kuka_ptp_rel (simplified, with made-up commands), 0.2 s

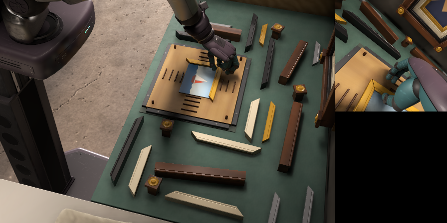R joints -14 73 38 97 55 -51 -55, 486 327 48, 2 -2 -100, 99 13 2, 29, tips 15 24 124, 24 68 125, 6 68 125, -10 41 62, -22 40 55. Torso joints 852. Base. Camera 723 -717 1043, -25 61 -75, 92 38 0

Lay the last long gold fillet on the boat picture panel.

PTP_REL {A1 3.02, A2 -0.87, A3 -1.25, A4 -1.84, A5 -0.01, A6 3.63, A7 -2.64}
GRIP(28.1)
SET_thumb({thumb_x -0.1, thumb_y 1.3, thumb_z -0.1})
SET_ring({ring_x 0.1, ring_y 0.8, ring_z 0.9})
SET_little({little_x -0.2, little_y -0.2, little_z 1.1})
